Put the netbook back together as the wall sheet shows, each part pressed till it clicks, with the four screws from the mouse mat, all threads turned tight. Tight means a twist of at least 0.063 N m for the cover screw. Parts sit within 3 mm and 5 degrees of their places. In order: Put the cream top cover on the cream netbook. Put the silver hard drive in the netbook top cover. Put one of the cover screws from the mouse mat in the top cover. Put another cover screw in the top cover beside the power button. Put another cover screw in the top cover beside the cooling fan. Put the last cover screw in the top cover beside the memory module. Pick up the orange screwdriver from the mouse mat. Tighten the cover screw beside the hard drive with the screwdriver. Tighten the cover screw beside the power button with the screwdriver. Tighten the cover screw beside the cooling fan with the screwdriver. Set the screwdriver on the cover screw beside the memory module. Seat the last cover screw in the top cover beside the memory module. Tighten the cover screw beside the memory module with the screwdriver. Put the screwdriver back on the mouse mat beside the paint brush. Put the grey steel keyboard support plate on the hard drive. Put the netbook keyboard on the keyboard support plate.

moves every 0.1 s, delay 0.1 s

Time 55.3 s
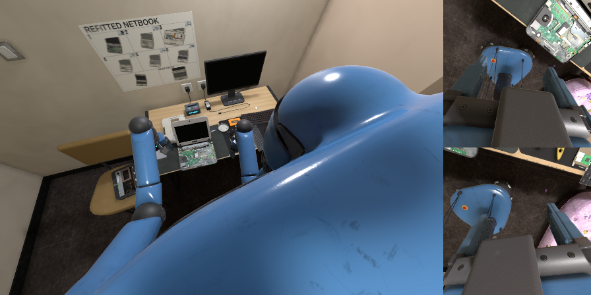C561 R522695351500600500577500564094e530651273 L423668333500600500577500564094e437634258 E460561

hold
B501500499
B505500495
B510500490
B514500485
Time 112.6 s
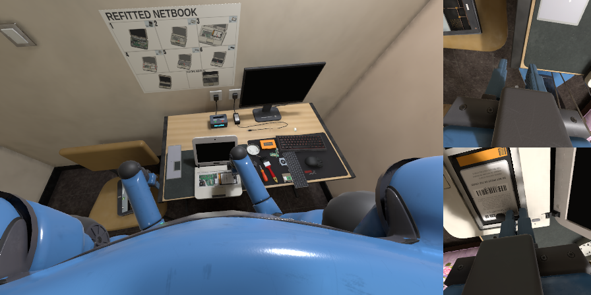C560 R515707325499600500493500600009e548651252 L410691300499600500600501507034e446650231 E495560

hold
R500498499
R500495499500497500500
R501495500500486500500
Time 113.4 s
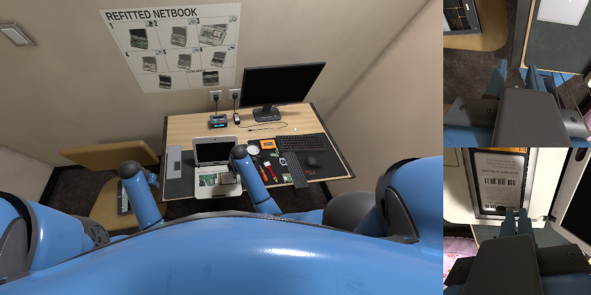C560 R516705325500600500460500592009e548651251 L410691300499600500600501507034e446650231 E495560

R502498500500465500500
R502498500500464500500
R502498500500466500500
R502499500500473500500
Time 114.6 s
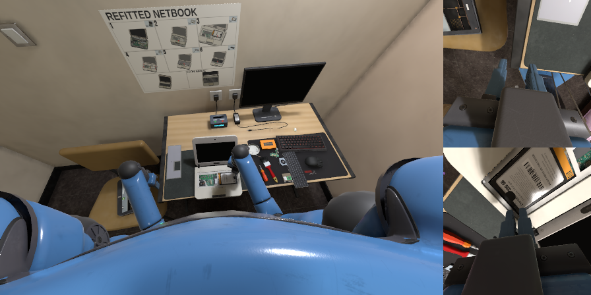C560 R517704325500600500410500544009e548651251 L410691300499600500600501507034e446650231 E495560

R498501500500538500500
R498501500500539500500
R498502500500539500500
R498502500500537500500
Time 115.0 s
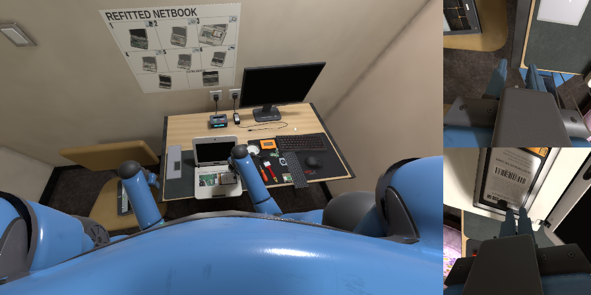C560 R516705325500600500448500585009e548651251 L410691300499600500600501507034e446650231 E495560

R499501500500529500500
R500501500500520500500
R500501500500511500500
hold
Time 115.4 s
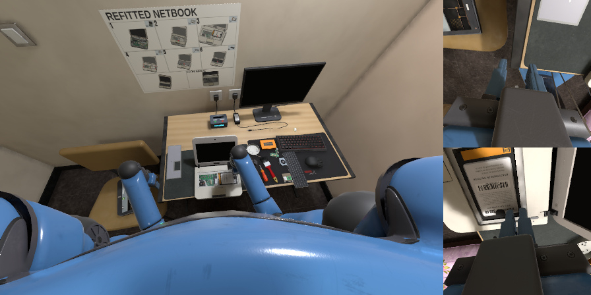C560 R516706325500600500490500600009e548651251 L410691300499600500600501507034e446650231 E495560

hold
R500501500
R500502500
R500503500500499500500
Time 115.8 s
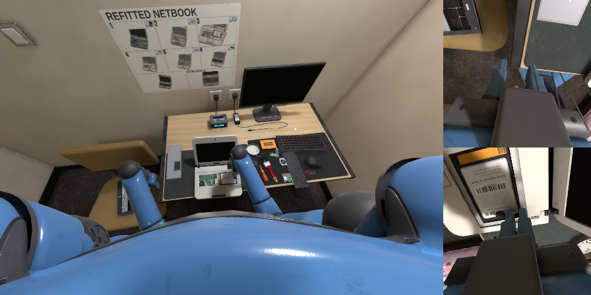C560 R516706325500600500493500600009e548651252 L410691300499600500600501507034e446650231 E495560

R500503500
R500502500
hold
hold
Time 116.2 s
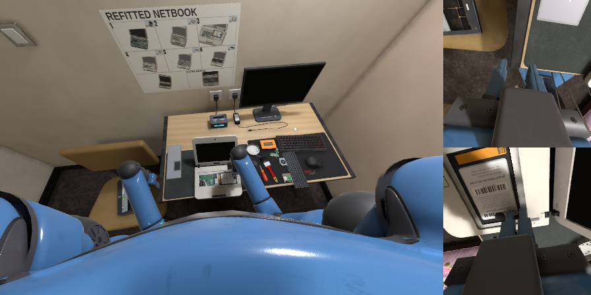C560 R516707325500600500492500600009e548651252 L410691300499600500600501507034e446650231 E495560

hold
R500501499
hold
hold
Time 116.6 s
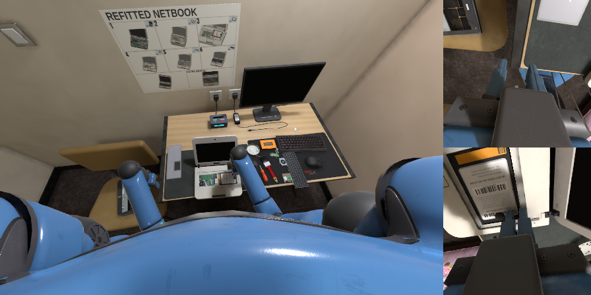C560 R516707325500600500492500600009e548651251 L410691300499600500600501507034e446650231 E495560

hold
R499501500
hold
hold
